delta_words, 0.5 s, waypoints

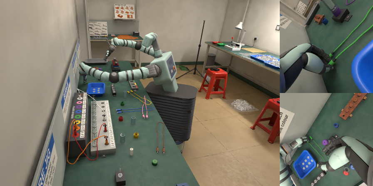R -302 527 1779, -14 27 -95, -42 86 30, 30, tips 13 18 105, 20 61 105, 6 60 105. L -472 719 1598, -10 99 -2, 17 0 -99, 7, tips 13 -30 105, 20 -50 106, 5 -49 105. Base. Camera 747, 2 45 89, 100 -5 0

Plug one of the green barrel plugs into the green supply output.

R left 15 down 21 near 47 tipaway 0t500500500i500500500m500500500 L right 28 up 71 away 2 tipaway 6 ccw 10 tipleft 2 close 7t502484494i499509497m500507497 B500500500
